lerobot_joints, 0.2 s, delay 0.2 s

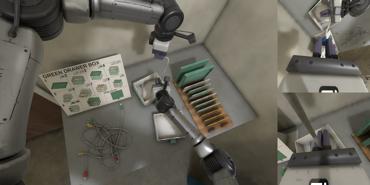R joints 32 14 -61 82 -25 -34 -115, 605 18 139, 87 38 -31, 40 -92 0, 3. L joints 110 12 -120 79 115 -70 -33, 592 40 380, 2 -1 -100, -100 1 -2, 14. Torso joints 577. Base. Head 17 66. Camera 217 17 803, 39 12 -91, 29 -96 0
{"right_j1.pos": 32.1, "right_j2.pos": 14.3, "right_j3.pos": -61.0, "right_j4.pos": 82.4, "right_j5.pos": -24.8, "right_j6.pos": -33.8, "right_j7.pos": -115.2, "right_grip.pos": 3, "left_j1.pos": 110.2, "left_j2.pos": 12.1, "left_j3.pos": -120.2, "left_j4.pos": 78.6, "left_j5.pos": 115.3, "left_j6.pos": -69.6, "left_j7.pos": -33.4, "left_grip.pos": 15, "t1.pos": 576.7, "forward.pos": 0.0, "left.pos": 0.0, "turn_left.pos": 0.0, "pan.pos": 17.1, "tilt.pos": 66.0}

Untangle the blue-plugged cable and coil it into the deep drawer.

{"right_j1.pos": 32.1, "right_j2.pos": 12.8, "right_j3.pos": -58.8, "right_j4.pos": 72.2, "right_j5.pos": -29.0, "right_j6.pos": -25.0, "right_j7.pos": -111.5, "right_grip.pos": 26, "left_j1.pos": 104.8, "left_j2.pos": 6.9, "left_j3.pos": -120.4, "left_j4.pos": 69.0, "left_j5.pos": 115.6, "left_j6.pos": -69.9, "left_j7.pos": -29.4, "left_grip.pos": 0, "t1.pos": 576.8, "forward.pos": 0.1, "left.pos": -0.1, "turn_left.pos": 0.0, "pan.pos": 17.1, "tilt.pos": 66.0}
